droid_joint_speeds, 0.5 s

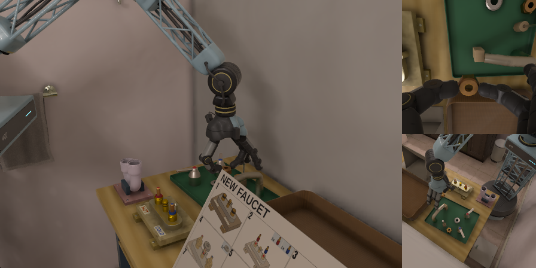R joints -8 48 -19 93 23 42 -43, 788 -64 951, 3 1 -100, 93 35 3, 28, tips 0 -27 158, 30 97 175, 0 24 160, -30 98 175. Torso joints 593. Camera 597 -1047 1453, 11 93 -36, 99 -12 -1

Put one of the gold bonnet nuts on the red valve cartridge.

[0.07, -0.38, 0.14, 0.77, -0.14, -0.42, -0.59, 0.91, 0.000, 0.000, 0.000, 0.000, 0.000, 0.000, 0.000, 0.000, 0.000, 0.000, -0.002, 0.002, 0.001]
